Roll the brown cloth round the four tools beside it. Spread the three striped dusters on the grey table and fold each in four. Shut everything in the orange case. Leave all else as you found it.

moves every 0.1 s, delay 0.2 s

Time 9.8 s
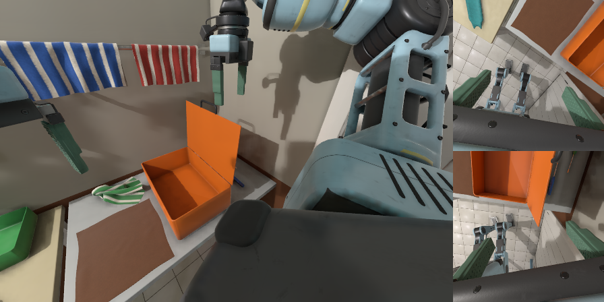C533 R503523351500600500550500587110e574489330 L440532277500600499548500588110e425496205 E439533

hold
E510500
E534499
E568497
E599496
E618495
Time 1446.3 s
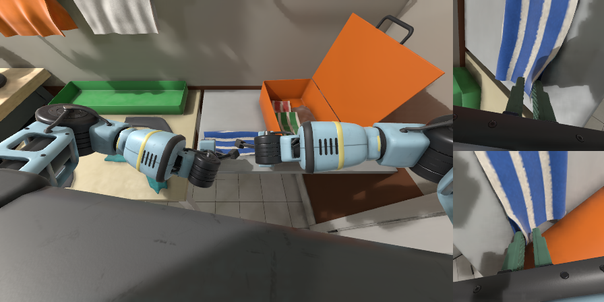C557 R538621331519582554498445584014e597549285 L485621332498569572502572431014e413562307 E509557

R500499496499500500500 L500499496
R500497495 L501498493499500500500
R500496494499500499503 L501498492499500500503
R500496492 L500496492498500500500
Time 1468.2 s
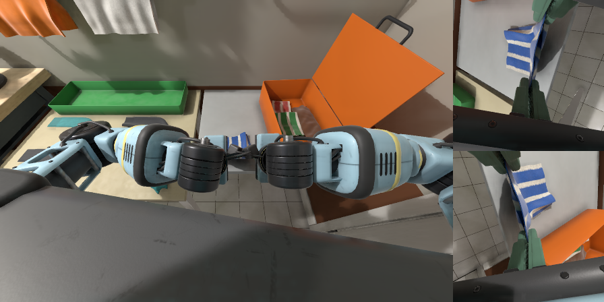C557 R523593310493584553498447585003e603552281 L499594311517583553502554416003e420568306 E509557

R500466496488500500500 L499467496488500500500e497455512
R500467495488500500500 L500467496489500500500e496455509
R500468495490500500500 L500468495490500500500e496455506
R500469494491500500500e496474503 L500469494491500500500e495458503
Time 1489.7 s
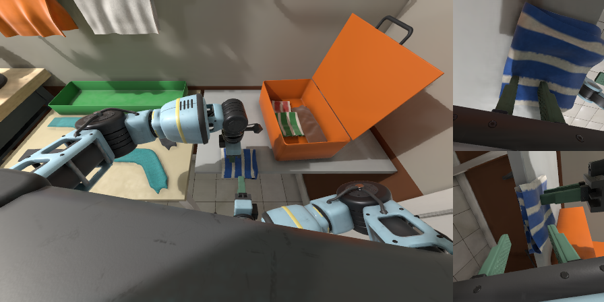C557 R513626298501537593500407537058e583589272 L505626327500600500505500400030e430567308 E509557

hold
R500501504
R499501509500499500500e505502496
R499502514500498500500e508503494
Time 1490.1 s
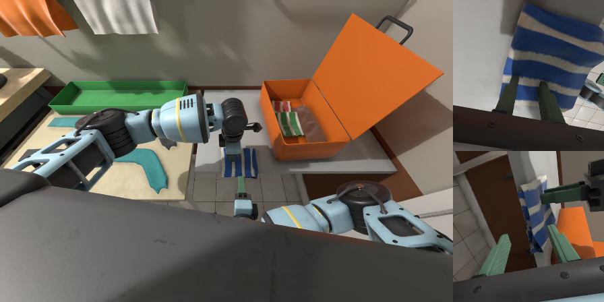C557 R513626299501536593500407536058e583589272 L505626327500600500505500400030e430567308 E509557

R500502517500498500500e507500498
R500502518
R499501518500499500500
R499500516
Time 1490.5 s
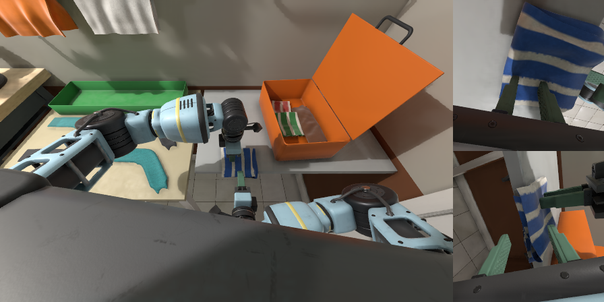C557 R512627305499536593499407536058e585589271 L505625327500600500505500400030e430567308 E509557

R500500514500499500490
R500498509501500500500
R500496505501500500479
R500495501502500500500
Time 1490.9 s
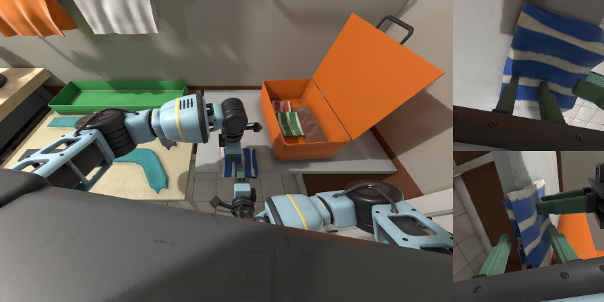C557 R512627311498536593499407536048e586587272 L505625327500600500505500400030e430567308 E509557

R500494498502500500489
R500495496502500500500
R500496496503500500489
R500498496
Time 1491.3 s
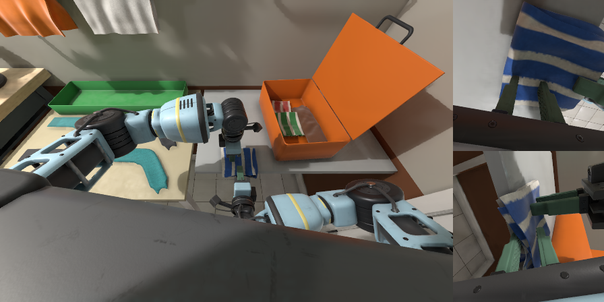C557 R512624310498533594499406533025e586587272 L505625327500600500505500400030e430567308 E509557

R500500497
R500501499
hold
R500500500500500500496
